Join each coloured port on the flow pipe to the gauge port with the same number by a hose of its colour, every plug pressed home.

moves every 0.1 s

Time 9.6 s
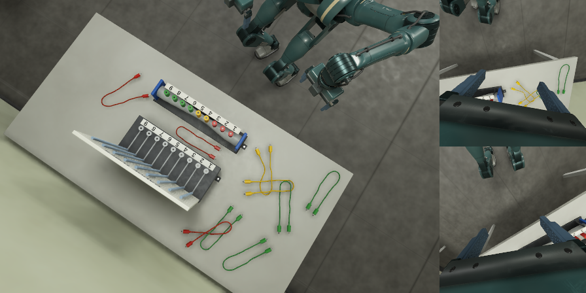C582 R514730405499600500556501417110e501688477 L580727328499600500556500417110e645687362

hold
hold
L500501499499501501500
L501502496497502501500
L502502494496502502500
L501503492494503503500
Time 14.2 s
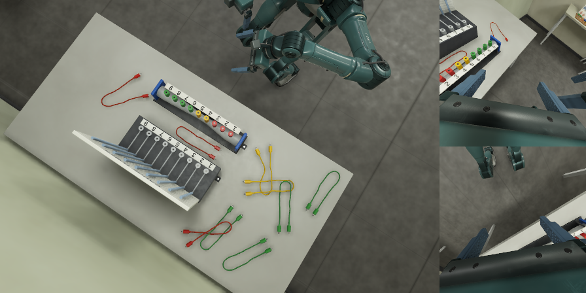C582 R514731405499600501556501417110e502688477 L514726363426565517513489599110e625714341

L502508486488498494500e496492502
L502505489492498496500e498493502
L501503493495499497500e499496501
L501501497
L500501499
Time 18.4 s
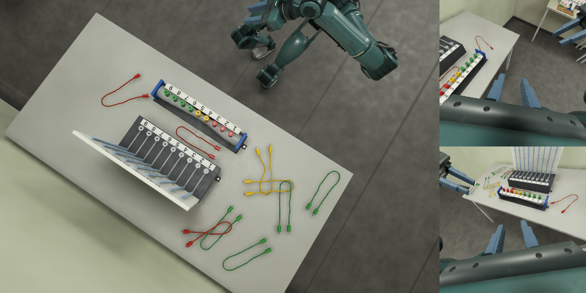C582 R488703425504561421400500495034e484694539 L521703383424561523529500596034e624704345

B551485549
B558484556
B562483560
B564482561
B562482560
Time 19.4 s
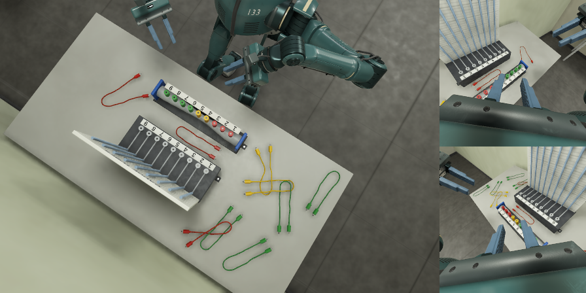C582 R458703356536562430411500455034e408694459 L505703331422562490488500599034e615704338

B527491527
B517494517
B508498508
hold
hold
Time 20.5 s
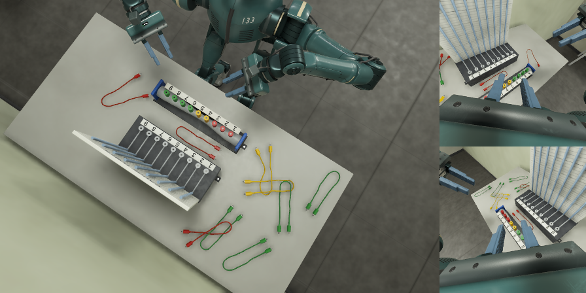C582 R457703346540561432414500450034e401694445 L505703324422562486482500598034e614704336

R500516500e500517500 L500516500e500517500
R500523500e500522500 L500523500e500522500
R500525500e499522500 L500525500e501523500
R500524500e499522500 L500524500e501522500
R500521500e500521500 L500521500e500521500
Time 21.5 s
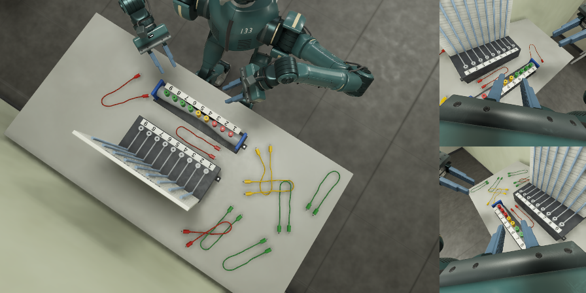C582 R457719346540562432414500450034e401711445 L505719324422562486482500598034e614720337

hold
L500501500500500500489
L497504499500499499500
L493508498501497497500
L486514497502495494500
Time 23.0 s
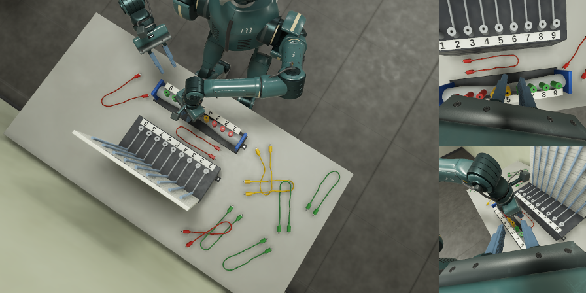C582 R457719346540562432414500450034e401711445 L465761315478596483436499577023e556707330

L467540495510487488500
L473540496508489491500
L480540497507491493500
L488535498505494496500
L493530499503497498500
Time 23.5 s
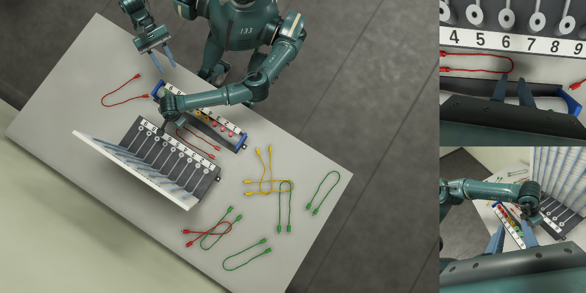C582 R457719346540562432414500450034e401711445 L454782313495600494424500565023e530722332

L497522499501499499500
L499516500
L500507500
hold
hold
L500505499
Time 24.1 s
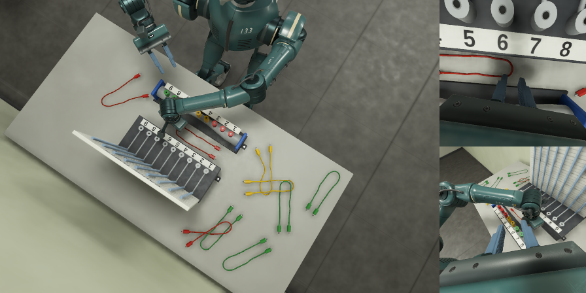C582 R457719346540562432414500450034e401711445 L453787313496600495424500565023e529726332

L500511498500499500500
L500518497
L500522496500499500500
L500520497
L500516498500499500500
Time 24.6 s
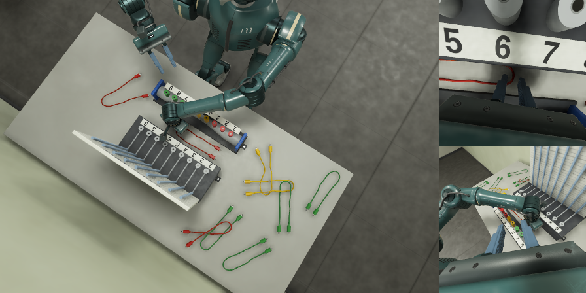C582 R457719346540562432414500450034e401711445 L453796311496600495423500563023e528731331

L499511499
L499507500
L499506500
hold
hold
L500506500500500500477
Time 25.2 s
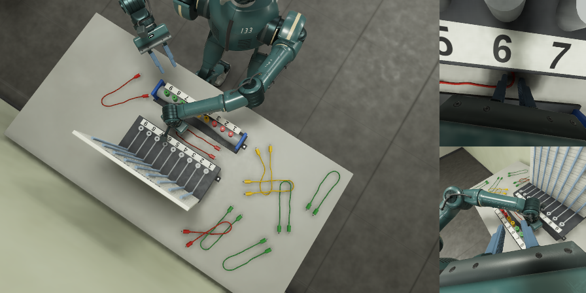C582 R457719346540561432414500450034e401711445 L453798311496600495422500563023e528732330

hold
hold
hold
hold
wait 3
L500503499
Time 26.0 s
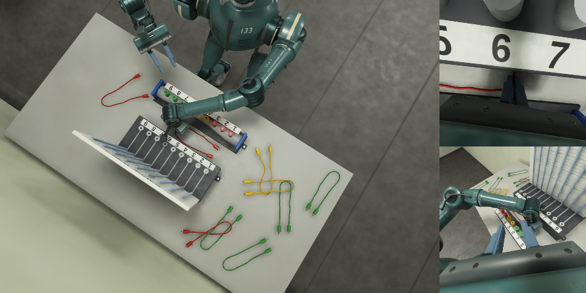C582 R457719346540561432414500450034e401711445 L453798311495600495422500563004e528732330

L501499499
L502491498
L503481497499500501500
L504474497498501502500
L505470495496501503500
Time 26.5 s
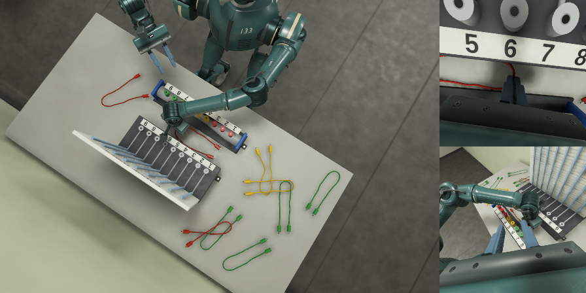C582 R457719346540562432414500450034e401711445 L455790310493599492423500563004e530728330

L506465493494502506500
L507460492491503508500e525470500
L508454490489505511500e532466501
L509450489487506512500e537469501
R500500500 L510448489486507514500e540474501
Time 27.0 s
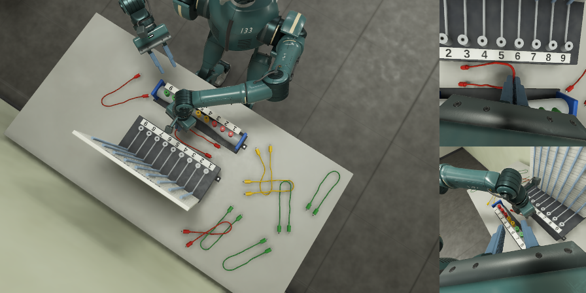C582 R457719346540562432414500450034e401710445 L459766305474593474428499570004e545713330

L510445489486508515500e543477502
L510445490486510515500e542483503
L509444491487511515500e540488503
L510443494489512514500
L512443498492512511500
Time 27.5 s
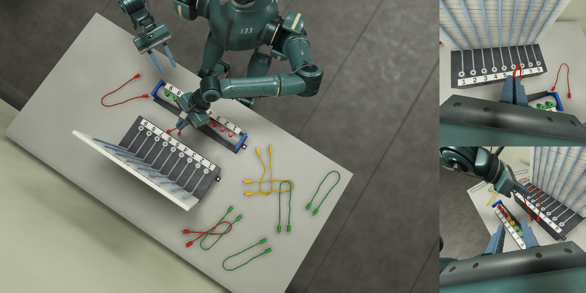C582 R457719346540561432414500450034e401711445 L465735301444574463444499583004e567704331

L515446504494512508500
L518450510496513506500
L521456516498513504500
L524460521499512503500
L524466524499512502500
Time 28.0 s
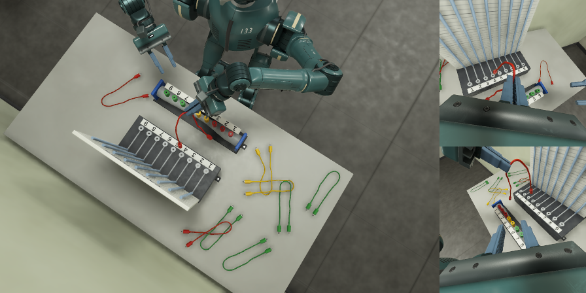C582 R457719346540561432414500450034e401711445 L476709309430566474465500594004e581704332

L524472526500511501500
L522480525500509500500e519498506
L521485525500508500500e518499506
L518490522500506500500e515501505
L515493517501505500500e512502503
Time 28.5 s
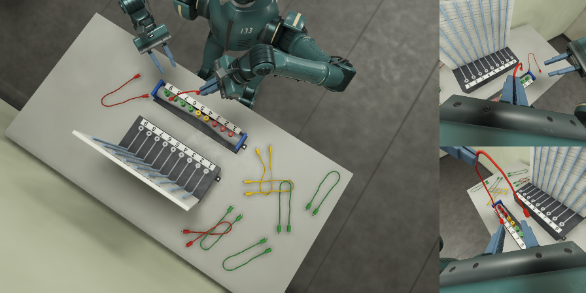C582 R457719346540562432414500450034e401711445 L487700322426565485480500598004e591704335

L510495512501504500500
L506497508
L502499504500501500500
hold
hold
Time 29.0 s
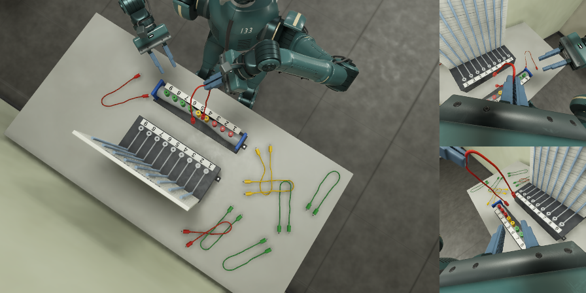C582 R457719346540562432414500450034e401710445 L490699325426566487483500599004e594704335

hold
hold
hold
hold
hold
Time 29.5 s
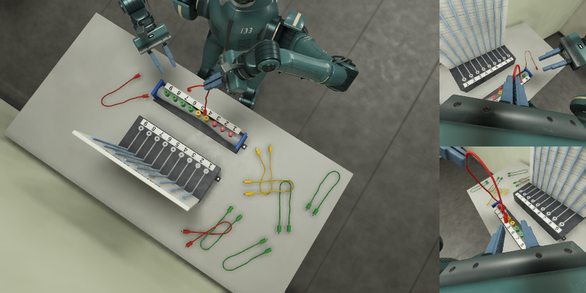C582 R457719346540562432414500450034e401710445 L490699325426566487483500599004e594704335

B499501501
B497503511
L501500500 B494507527
B491511544
B488514556
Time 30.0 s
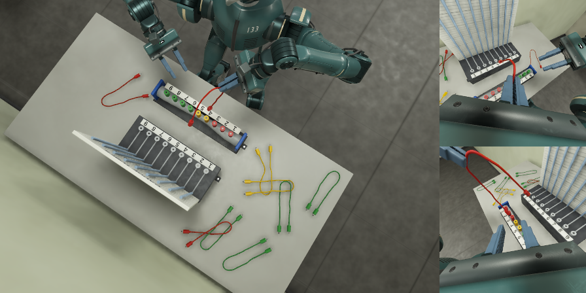C582 R470719341546562436419500441034e403710437 L504699323427566480473500596004e604704342

B487515562
B486515562
B488514556
B490511545
B494507530
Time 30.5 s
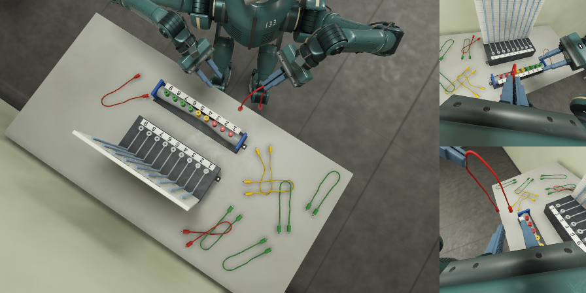C582 R498719335558562447433500426034e414710414 L536699325432565466454499589004e630704365

B497503513
hold
hold
hold
hold
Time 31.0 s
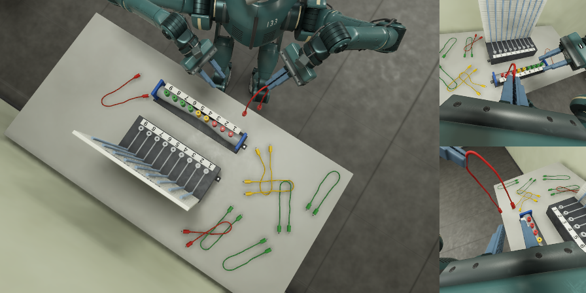C582 R499719335559562447433500425034e415710412 L537699325433566465453500588004e633704367

hold
hold
hold
hold
hold
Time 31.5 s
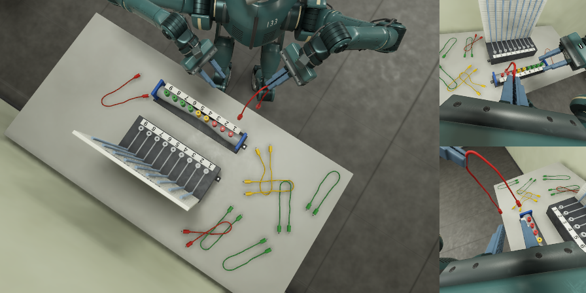C582 R499719335559562447433500425034e415710412 L537699325433566465453500588004e633704367

hold
hold
hold
hold
hold
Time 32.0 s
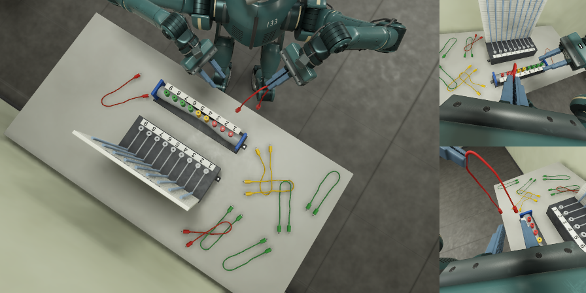C582 R499719335559562447433500425034e415710412 L537699325433566465453500588004e633704367

hold
hold
hold
hold
hold
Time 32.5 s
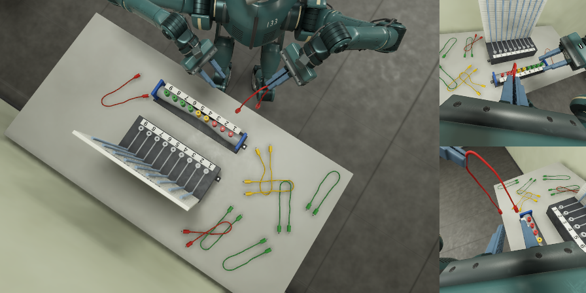C582 R499719335559562447433500425034e415710412 L537699325433566465453500588004e633704367

hold
hold
hold
hold
hold
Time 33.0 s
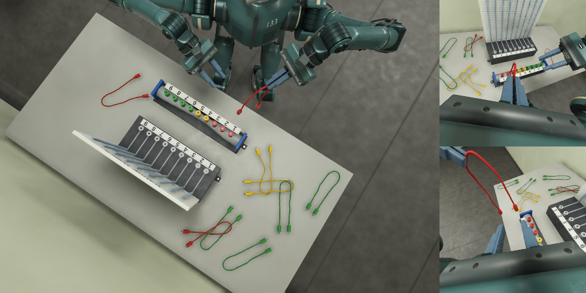C582 R499719335559562447433500425034e415710412 L537699325433566465453500588004e633704367

hold
hold
hold
hold
hold
